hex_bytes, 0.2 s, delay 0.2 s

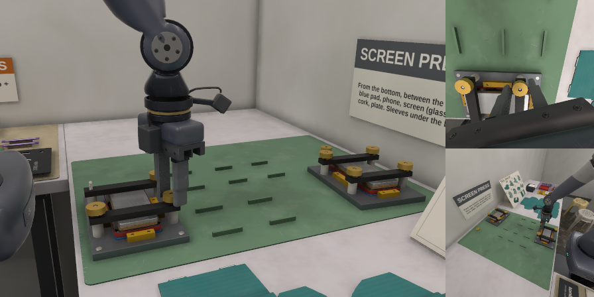R -78 258 566, 0 100 0, 66 0 -75, 34. Base. Camera 320, 0 31 95, 100 -1 0

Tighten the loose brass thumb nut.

7F97FE8007F881826BAFB800800800
